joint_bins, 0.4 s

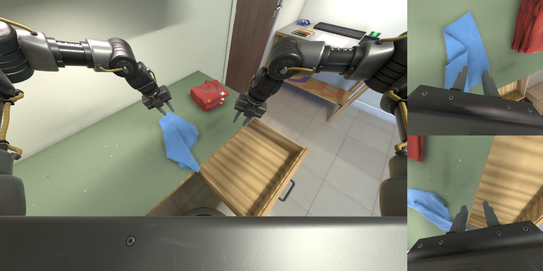R joints 101 30 -104 105 -68 8 2, 529 -161 924, 5 20 -98, -28 -94 -21, 36. L joints 107 28 -121 94 -48 13 -3, 601 172 916, 14 -28 -95, 29 -91 31, 32. Torso joints 695. Base. Head 0 54. Camera 124 1 1381, 58 0 -81, 0 -100 0

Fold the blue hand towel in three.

118 115 134 116 127 121 180 83 122 122 127 112 122 129 142 75 128 128 128 128 128 128
